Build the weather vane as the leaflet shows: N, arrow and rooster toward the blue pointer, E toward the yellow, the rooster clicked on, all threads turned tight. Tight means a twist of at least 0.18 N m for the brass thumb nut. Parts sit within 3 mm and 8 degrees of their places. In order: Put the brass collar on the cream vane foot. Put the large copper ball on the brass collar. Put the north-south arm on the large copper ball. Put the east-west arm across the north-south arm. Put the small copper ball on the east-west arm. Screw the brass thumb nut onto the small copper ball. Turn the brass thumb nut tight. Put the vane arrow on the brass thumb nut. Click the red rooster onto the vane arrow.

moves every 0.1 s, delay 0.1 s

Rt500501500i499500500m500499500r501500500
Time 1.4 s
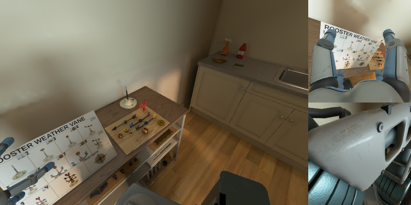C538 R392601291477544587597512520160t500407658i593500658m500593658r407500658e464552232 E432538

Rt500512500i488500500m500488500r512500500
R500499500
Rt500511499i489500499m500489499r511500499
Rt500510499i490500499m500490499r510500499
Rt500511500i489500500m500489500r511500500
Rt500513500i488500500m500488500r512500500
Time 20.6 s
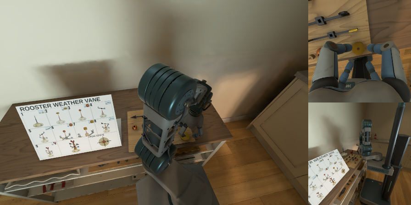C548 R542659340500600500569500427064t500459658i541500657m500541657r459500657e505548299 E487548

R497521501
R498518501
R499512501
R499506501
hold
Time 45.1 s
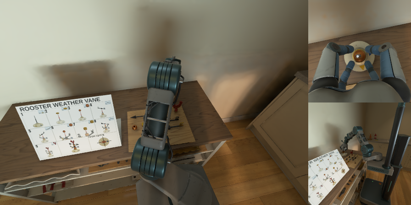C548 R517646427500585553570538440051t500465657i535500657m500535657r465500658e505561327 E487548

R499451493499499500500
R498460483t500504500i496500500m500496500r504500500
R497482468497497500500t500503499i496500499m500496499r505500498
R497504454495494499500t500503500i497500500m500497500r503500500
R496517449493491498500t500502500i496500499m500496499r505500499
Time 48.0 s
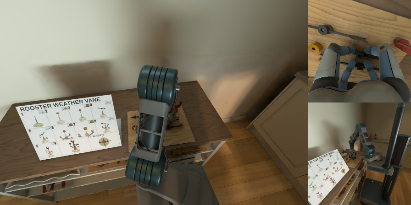C548 R512672364500600499593500465039t500471658i529500658m500529658r471500658e500557315 E487548

R500501500t500504498i493500497m500493497r507500497
Rt500508496i487500494m500487494r513500494
Ri486500493m500486493r513500493
Rt500508496
Rt500508496i486500494m500486494r512500494
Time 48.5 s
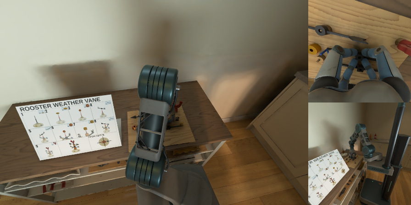C548 R512673364500600499593500465023t500478657i521500657m500521657r479500657e500557315 E487548

R500498500
R500495500
R500488499500499500500
R501480499501497500500
R502466502502489500500
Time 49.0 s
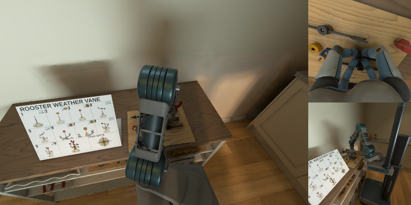C548 R512669364500600500594500466023t500479656i520500657m500521657r479500657e500555311 E487548

R503457506504479500500t500509496i484500492m500484492r514500493
R504459511505472500500t500511495i482500491m500482491r516500492
R504467514506468499500t500512495i480500490m500480490r518500491
R503475516507467498500
R503479516507468498500
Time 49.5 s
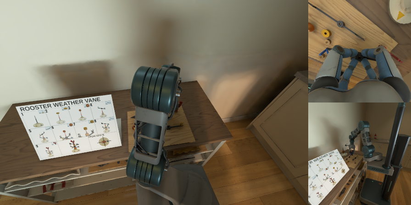C548 R514650369499600509599500510022t500479656i520500657m500520657r480500656e498550302 E487548

R503481516507469497500m500480489
R503483516507469496500
R502484516507468495500
R502486516507468494500
R503487516507469493500
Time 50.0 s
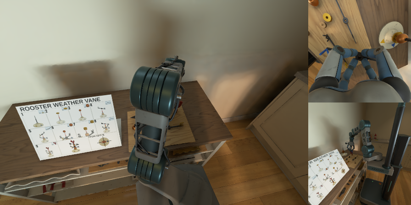C548 R515641378497598521576489564022t500479656i520500657m500520657r480500656e499549301 E487548

R502487516506469493500
R501487516505469492500
R502489517505469491500
R502489517505469491500e502503506
R502490517505469490500e501504506
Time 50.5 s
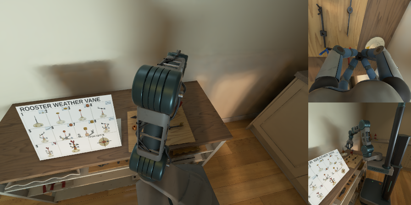C548 R516634387497596529527473592022t500479656i520500657m500520657r480500656e500550303 E487548

R501490517504469490500
R501490519503469489500
R502491520502469489500i480499489r517499491
R502491520501469489500
R501491521498469490500
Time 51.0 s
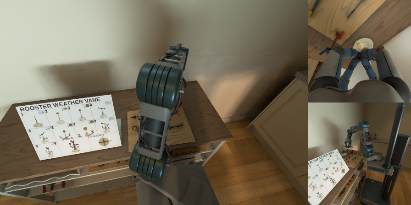C548 R516629397497594533466468589022t500479656i520500657m500520657r480500656e502551309 E487548

R501492523496469490500
R502493525494470490500
R501493526493470491500
R501494529490470493500
R501495532487472494500i480499489r517499492
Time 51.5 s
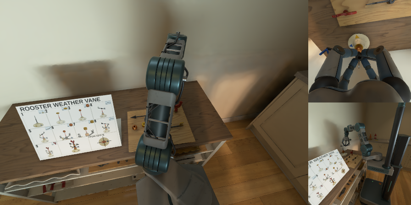C548 R517625410498598521419486557022t500479656i520500657m500520657r480500656e507557329 E487548

R501497529489479496500
R500499525492485498500
R500499522494488499500
R501500522494490499500t500511495i480499489r517499492
R501501520496494500500i480499489r517499492
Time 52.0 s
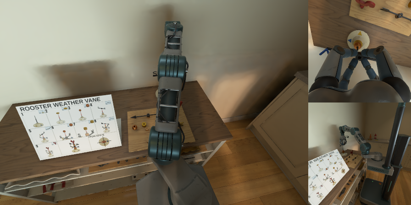C548 R517624424500600503404499528022t500479656i520500657m500520657r480500657e515570353 E487548

R500502515498497500500i480499489r517499492
R499500507i480499489r517499491
Ri480499489r517499491
R499499500501500501500i480499489r517499491
Ri480499489r517498491
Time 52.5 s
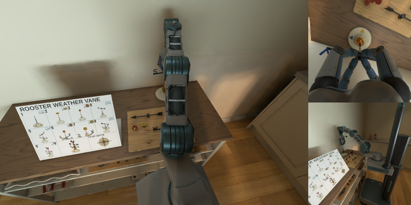C548 R516624429500600499403501523022t500479656i520500657m500520657r480500657e517574358 E487548

Ri480499489r517498492
Ri480498489m501480489r517498492
R500500500i480498489m501480489r517498492
Ri480498489m501480489r517498491
Ri480498489m501480489r517498491
Ri480498489m501480489r517498491
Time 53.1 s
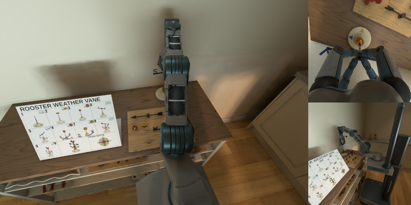C548 R517624429500600500403500523022t500479656i520500657m500520657r480500657e517573358 E487548

Ri480498489m501480489r517498492
Ri480498489m501480489r517498492
Ri480498489m501480489r517498492
R500501500500499500500i480498489m501480489r517498491
R500504500i480498489m501480489r517498491
R500507500i480498489m501480489r517498491
R499509500i480498489m501480489r517498491
R499512500i480498489m501480489r517498491e503496498
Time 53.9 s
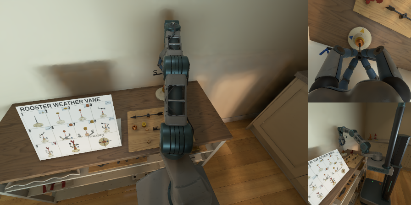C548 R516627429500600500403500523022t500479656i520500657m500520657r480500657e516573358 E487548

R500515500i480498488m501480489r517498491e504495498
R502518500500500500500i480498488m501480489r517498491e502497498
R500521500i480498489m501480489r517498491
R500523500i480498489m501480489r517498491
R501523500i480498489m501480489r517498491
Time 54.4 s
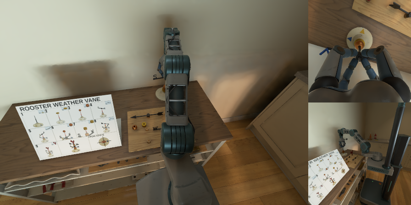C548 R517637429500600500403500523022t500479656i520500656m500520657r480500657e517572357 E487548

R500522500i480498489m501480489r517498491
R500522500i480498489m501480489r517498491
R500520500i480498489m501480489r517498491
R500518500i480498489m501480489r517498491
R500514500i480498489m501480489r517498491
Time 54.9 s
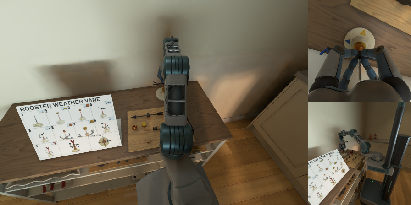C548 R516649429500600500403500523022t500479656i520500656m500520657r480500657e516573358 E487548

R500510500i480498489m501480489r517497491
Ri480498489m501480489r517497491
R500501500i480497489m501480489r517497491
Ri480497489m501480489r517497491
Ri480497489m501480489r517497491
Rt500508497i485498493m501485493r512498495
